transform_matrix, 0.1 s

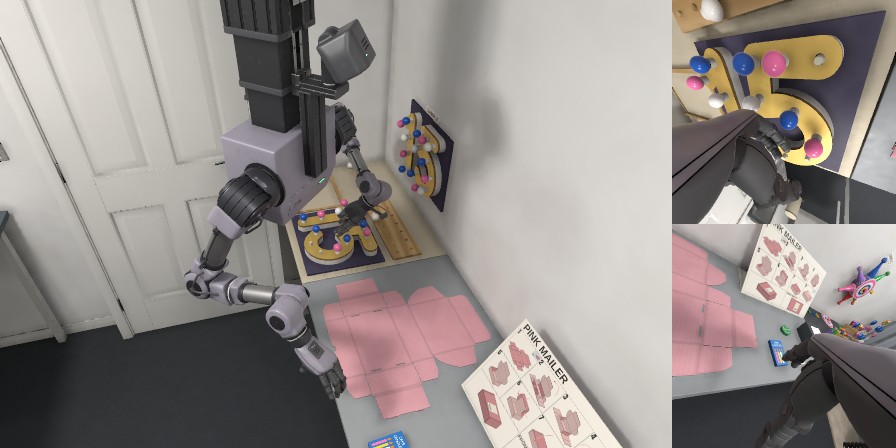R 295 -303 964, 1 -11 -99, 100 8 0, 96, tips 15 -12 123, 26 105 124, 5 106 125, -16 106 122, -40 102 103. L 7 284 925, -38 -84 -38, 44 -52 73, 40, tips 15 -20 124, 23 -75 125, 5 -74 125, -11 -40 66, -27 -38 60. Base. Camera 709 -900 2082, -40 66 -63, 86 51 -2
right matrix: -0.077 0.997 0.006 0.295 0.991 0.077 -0.113 -0.303 -0.114 -0.003 -0.994 0.964; gripper: 0.096; thumb: 0.015 -0.012 0.123; index: 0.026 0.105 0.124; middle: 0.005 0.106 0.125; ring: -0.016 0.106 0.122; little: -0.040 0.102 0.103
left matrix: 0.815 0.436 -0.382 0.007 -0.116 -0.523 -0.845 0.284 -0.568 0.733 -0.375 0.925; gripper: 0.040; thumb: 0.015 -0.020 0.124; index: 0.023 -0.075 0.125; middle: 0.005 -0.074 0.125; ring: -0.011 -0.040 0.066; little: -0.027 -0.038 0.060
base: 0.000 0.000 0.000

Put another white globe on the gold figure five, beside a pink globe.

right matrix: -0.076 0.997 0.006 0.295 0.991 0.077 -0.114 -0.303 -0.114 -0.003 -0.994 0.965
left matrix: 0.821 0.310 -0.480 0.004 -0.282 -0.510 -0.812 0.290 -0.496 0.802 -0.331 0.929; ring: -0.012 -0.040 0.065; little: -0.027 -0.038 0.059
